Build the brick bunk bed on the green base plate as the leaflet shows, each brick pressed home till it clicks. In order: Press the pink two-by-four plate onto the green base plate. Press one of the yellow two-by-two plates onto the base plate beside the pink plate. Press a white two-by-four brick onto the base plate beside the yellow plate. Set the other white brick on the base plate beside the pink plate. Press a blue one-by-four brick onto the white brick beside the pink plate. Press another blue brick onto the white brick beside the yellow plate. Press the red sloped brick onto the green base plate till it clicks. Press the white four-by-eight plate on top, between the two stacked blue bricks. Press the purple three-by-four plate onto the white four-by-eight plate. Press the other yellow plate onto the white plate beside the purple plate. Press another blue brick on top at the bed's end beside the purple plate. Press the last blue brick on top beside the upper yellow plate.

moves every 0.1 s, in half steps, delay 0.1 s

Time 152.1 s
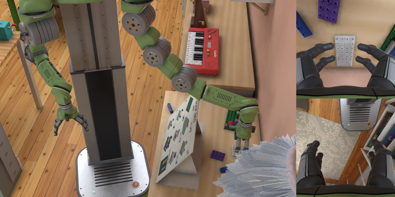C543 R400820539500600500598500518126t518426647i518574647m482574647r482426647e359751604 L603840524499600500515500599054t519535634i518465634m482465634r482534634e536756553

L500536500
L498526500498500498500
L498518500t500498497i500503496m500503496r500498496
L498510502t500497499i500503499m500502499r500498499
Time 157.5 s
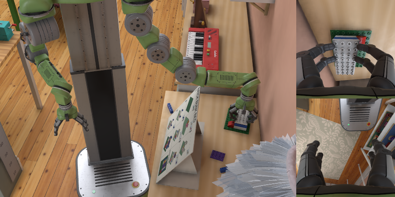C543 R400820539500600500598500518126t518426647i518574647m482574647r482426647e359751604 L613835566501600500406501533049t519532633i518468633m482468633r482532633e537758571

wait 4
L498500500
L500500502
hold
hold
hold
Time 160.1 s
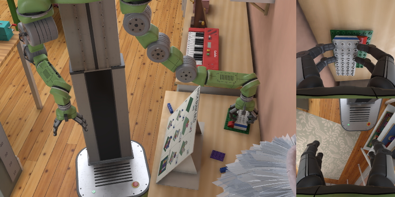C543 R399820539500600500598500518126t518426647i518574647m482574647r482426647e359751604 L614836566502600500406501533049t519533632i518468632m482469632r482532631e538757571

L498498500t500497499i500506499m500506499r500495499
L498498500t500501500i500500501m500500501r500501501
Lt500502502i500499502m500499502r500501502
Li500498503m500498503r500503503
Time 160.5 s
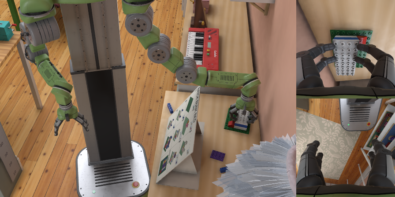C543 R400820539500600500598500518126t518426647i518574647m482574647r482426647e359751604 L614836566501600500406501533050t519533633i518468633m482468633r482533633e538758571

Lt500503503i500498503m500498503
Lm500498503r500502503
Li500499502r500502502
L498502500
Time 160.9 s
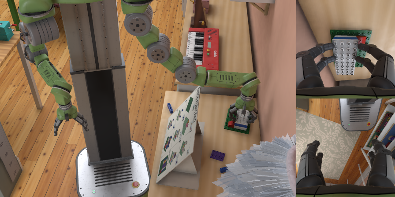C543 R400820539500600500598500518126t518426647i518574647m482574647r482426647e359751604 L614835566501600500406501533054t519536636i518466636m482468635r482535636e537758571

L498494500500498502500
L501486510m500497502
L522486562500500502500
L536492609t500498497i500501496m500500496r500498496
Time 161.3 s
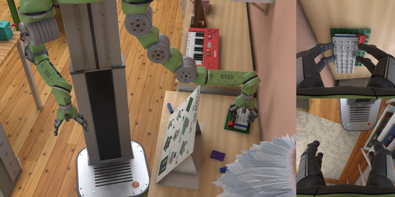C543 R400820539500600500598500518126t518426647i518574647m482574647r482426647e359751604 L617833575500600500405500532055t519536636i518465637m482465637r482535636e540756573

L528496584t500494495i500503494m500503494r500496495
Lt500495495i500503494m500503494r500496495
L498498502i500504497m500504497r500496498
Li500504499m500504499r500496499
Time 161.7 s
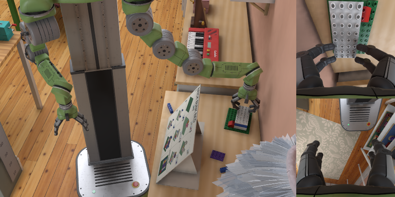C543 R400820540500600500598500518126t518426647i518574647m482574647r482426647e359751604 L619834583500600500405500532046t519531631i518469631m482469631r482531631e544752578

Lt500499500i500504500m500504500r500495500
Lt500498500i500505500m500505500r500495500
Lt500497500i500505500m500505500r500495500
Lt500495500i500505500m500505500r500495500
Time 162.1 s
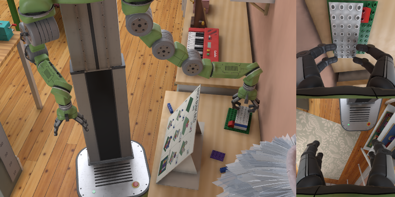C543 R400820539500600500598500518126t518426647i518574647m482574647r482426647e359751604 L619833582500600500405500532040t519529631i518474631m482474631r482526631e544752578

Lt500495500i500505500m500505500r500495500
Lt500496500i500505500m500505500r500495500
L498498498t500497500i500505500m500505500r500495500
Lt500497500i500505500m500505500r500495500
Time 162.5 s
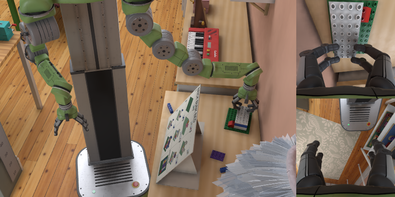C543 R400820539500600500598500518126t518426647i518574647m482574647r482426647e359751604 L619833582500600500405500532028t519524631i518480631m482480631r482519631e544752578

Lt500496500i500505500m500505500r500495500
Lt500496500i500505500m500505500r500495500
Lt500496500i500505500m500505500r500495500
Lt500496500i500505500m500505500r500495500
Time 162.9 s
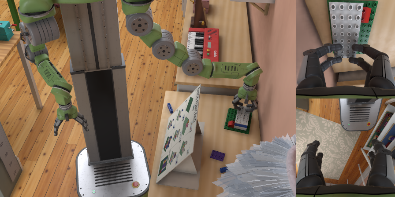C543 R400820539500600500598500518126t518426647i518574647m482574647r482426647e359751604 L619834582500600500405500532019t519520631i518485631m482485631r482514631e544752578

Lt500495500i500505500m500505500r500495500
Lt500495500i500505500m500505500r500495500
Lt500495500i500505500m500506500r500495500
Lt500495500i500505500m500506500r500495500
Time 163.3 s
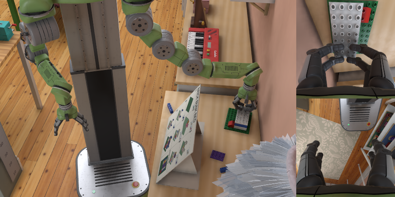C543 R400820539500600500598500518126t518426647i518574647m482574647r482426647e359751604 L619833582500600500405500532006t519513631i518491631m482492631r482508631e544752578

Lt500495500i500505500r500495500
Lt500495500
Lt500495499m500503499
L498500500t500495500
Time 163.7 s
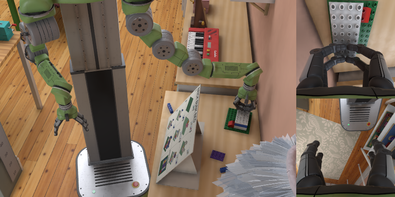C543 R400820539500600500598500518126t518426647i518574647m482574647r482426647e359751604 L619834582500600500405500532000t519508631i518494631m482493632r482506632e544752578

L498510500t500499498i500503498m500505497r500496497
L498520498t500498498i500505497m500506497r500494497
L498522498
L496526498
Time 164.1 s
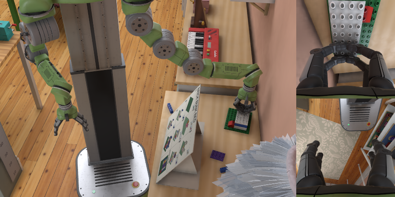C543 R400820539500600500598500518126t518426647i518574647m482574647r482426647e359751604 L619836582501600500405500532000t519508630i518495631m482495630r482506630e545751578

L496530498
L496534498498500502500t500494497i500510495m500510495r500488495
L494536499t500490494i500515490m500516490r500482490
Lt500488493i500518488m500518488r500480488
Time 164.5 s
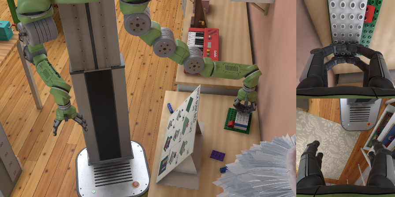C543 R399820540500600500598500518126t518426647i518574647m482574647r482426647e359751604 L620836582502600500405502532000t519507629i518496629m482495629r482506629e547750578

Li500517489
Lr500481490
Lm500518490
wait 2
L494516499
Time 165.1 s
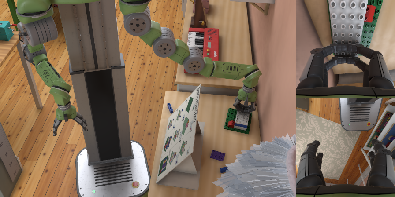C543 R399820539500600500598500518126t518426647i518574647m482574647r482426647e359751604 L620837582502600500405502532000t519507628i518497628m482496629r482506628e547750578

L494502499
L494500499m500518489r500481489
Lm500518488
hold
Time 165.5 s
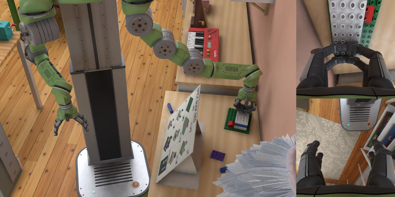C543 R401820539500600500598500518126t518426647i518574647m482574647r482426647e359751604 L620836582500600500405500532000t519506629i518496629m482495630r482505630e545752578

hold
hold
R500490500e500490500 L496492500e500490500
R500474500e500474500 L496476500e500474500
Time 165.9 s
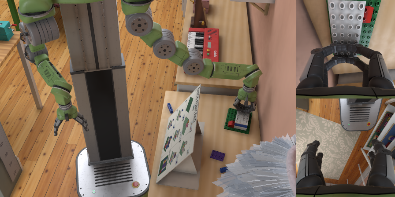C543 R400819540500600500598500518126t518426647i518574647m482574647r482426647e359750604 L619836582500600500405500532000t519506629i518496629m482495630r482505630e545751578

R498460498e500462500 L500458500t500493496i500512493m500513492r500487492e500462500
R496452498e500458500 L498448498t500498498i500505497m500507496r500493496e498462500
R496454500e500460500 L496450498t500501500i500501500m500502499r500498499e498462500
R498460500e498460500 L498456500i500501499m500502498e500458500
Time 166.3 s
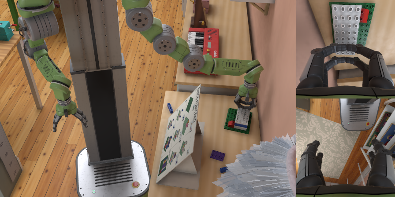C543 R400810539500600500598500518126t518426647i518574647m482574647r482426647e359741605 L619827582500600500405500532000t519507630i518496630m482495631r482505630e545743578

R498462500e498460498 L498460500t500500499i500501499r500498498e502458500
R498470500e498462498 L498468500e504456500
R500484498e500474498 L498484500e506466499
R500496498 Lm500502498
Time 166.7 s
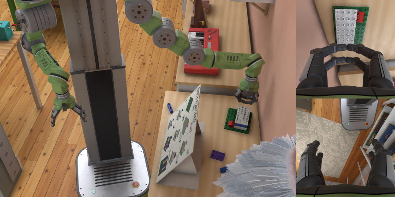C543 R400802539500600500598500518126t518426647i518574647m482574647r482426647e359734604 L619819582500600500405500532000t519509630i518495630m482494630r482506630e545734578

hold
hold
L498496498r500498499
hold
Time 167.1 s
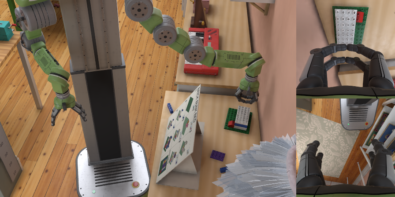C543 R400802539500600500598500518126t518426647i518574647m482574647r482426647e359734604 L619819582500600500405500532000t519509630i518495630m482493630r482506630e545734578

L488500483500506500500
L477504464500512500500
L462508439500522500500
L453510420500532500500i500502499
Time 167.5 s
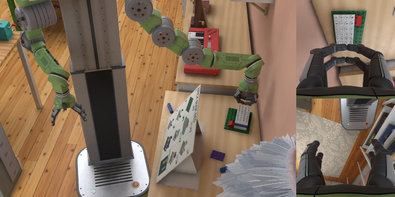C543 R400802540500600500598500518126t518426647i518574647m482574647r482426647e359733604 L615820575500600500409500541000t519509630i518495630m482493630r482506630e540739575

L446512410500542500500
L446514408500546500500
L446516408500548500500t500498500
R498500500 L446516410500550500500
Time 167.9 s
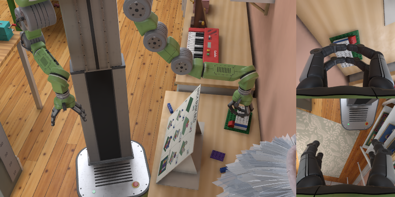C543 R400802539500600500598500518126t518426647i518574647m482574647r482426647e359733604 L604823557500600500424500565000t519509630i518496630m482493630r482506630e528746567

L446516410498552500500
L446518410498550500500
L446520410498546500500
L448520412498544500500
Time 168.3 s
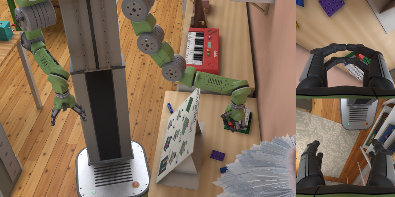C543 R400802539500600500598500518126t518426647i518574647m482574647r482426647e359733604 L592828535500600500458500591000t519508630i518495630m482493630r482506630e521749561

L450524418498538500500
L455526428500530500500
L469526451500518500500m500502499
L484524473498508500500
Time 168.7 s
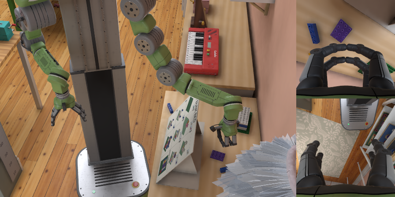C543 R400802539500600500598500518126t518426647i518574647m482574647r482426647e359733604 L582834519500600501480499598000t519508630i518495630m482493630r482506630e518750556

L493514489t500499499
Lr500499499
hold
hold
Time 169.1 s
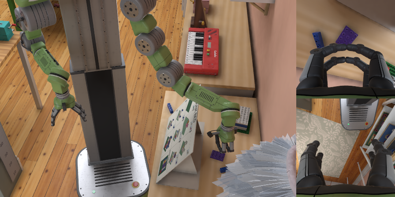C543 R400802539500600500598500518126t518426647i518574647m482574647r482426647e359733604 L582836518500600500481500598000t519508630i518495630m482493630r482507630e518749555

Lr500498499
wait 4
L498500502
hold
hold
hold
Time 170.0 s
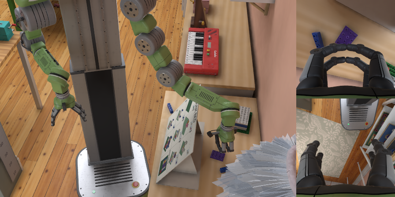C543 R400802539500600500598500518126t518426647i518574647m482574647r482426647e359733604 L582836518500600500481500598000t519508630i518495630m482493630r482507630e518750556

L494516501499500506500
L488534499499500510500
L484534499499500512500
L484526499497500512500
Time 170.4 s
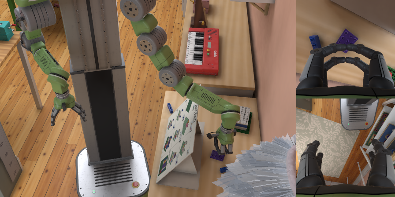C543 R400802539500600500598500518126t518426647i518574647m482574647r482426647e359733604 L579842518492600499481500598000t519508630i518495630m482493630r482507630e522748554

L486516499497500512500
L486510499497500512500m500503499
L490508501r500497499
L496510500
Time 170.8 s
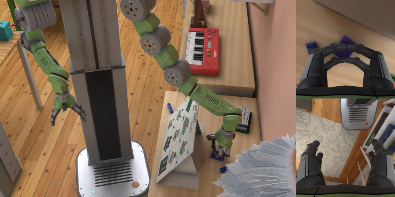C543 R400802539500600500598500518126t518426647i518574647m482574647r482426647e359733604 L577845518486599497481500598000t519508630i518495630m482494630r482507630e527745552

L498510500
L498510500
L498506500
L500504500r500498499
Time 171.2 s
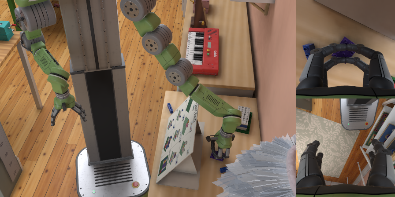C543 R400802539500600500598500518126t518426647i518574647m482574647r482426647e359733604 L577847517486599497481500598000t519508630i518495630m482494630r482506630e528744551

hold
Lm500502499
hold
hold
L507504509500500498500
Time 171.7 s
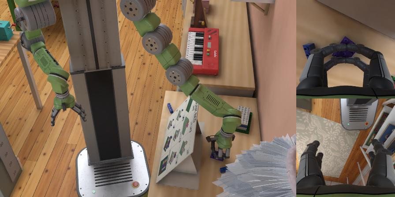C543 R400802539500600500598500518126t518426647i518574647m482574647r482426647e359733604 L577847518486599497481500598000t519508630i518495630m482494630r482506629e529744551

L516506519501500494500m500501499
L522506524503500492500r500499500
L524506526503500490500
L527506528501500490500
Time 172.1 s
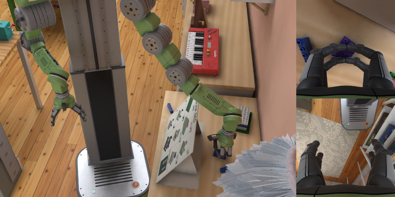C543 R400802539500600500598500518126t518426647i518574647m482574647r482426647e359733604 L583847522493600498481500598000t519508630i518495630m482493629r482506628e529744552

L527504528501500490500
L524504526503500490500
L520504522503500492500t500497499i500504498m500504499r500498500
L511504513t500496499i500506497m500506498r500495498
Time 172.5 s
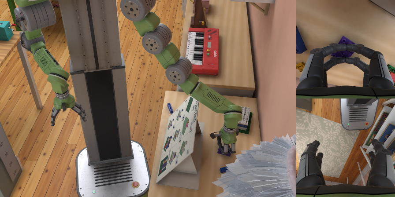C543 R400802539500600500598500518126t518426647i518574647m482574647r482426647e359733604 L588848526500600500482500598000t519508629i518495630m482493629r482506629e528745555

L503504506m500507498r500494498
hold
Lm500507497r500493498
hold
Li500507497
L498504502i500506497m500507497
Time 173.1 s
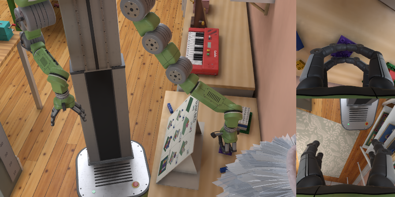C543 R400802539500600500598500518126t518426647i518574647m482574647r482426647e359733604 L588847527500600500482500598000t519507630i518496630m482494630r482506630e529745555

L498496502t500504501i500498500m500499500r500501500
L498484502500502500500t500517504i500482503m500484503r500516503
L500464500500510500500t500525504i500472503m500474503r500527503
L498452496500520500500t500522503i500473503m500475503r500526503
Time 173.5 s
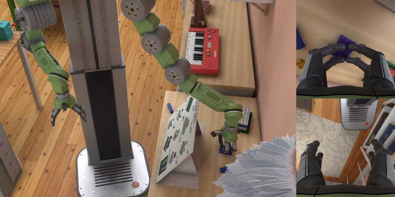C543 R400802539500600500598500518126t518426647i518574647m482574647r482426647e359734604 L588842527500600500487500599032t519526634i518478633m482478633r482522633e525747556

L496460496500534500500t500513500i500483501r500517501
L496474496500546500500
L500482496500548500500
L500486496500544500500
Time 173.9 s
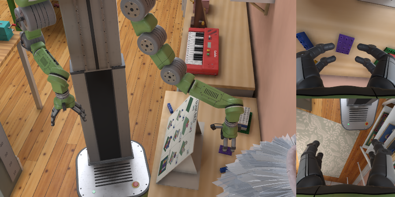C543 R400802539500600500598500518126t518426647i518574647m482574647r482426647e359733604 L588837526500600500515500599052t519534633i518466633m482467634r482533633e523748557

L500488496500532500500
L498490498500518500500
L498492500500508500500
hold
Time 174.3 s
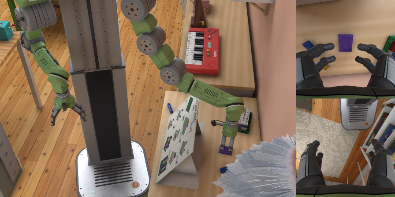C543 R400802539500600500598500518126t518426647i518574647m482574647r482426647e359733604 L588835526500600500532500595052t519534633i518466633m482467634r482534633e522748557

hold
hold
hold
hold
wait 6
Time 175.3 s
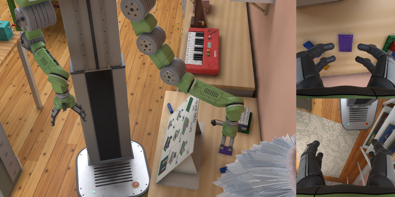C543 R400802539500600500598500518126t518426647i518574647m482574647r482426647e359733604 L588835526500600500532500595052t519534633i518466633m482467634r482534633e522748557

hold
L498528500
L498556500
L498554500
L500538500
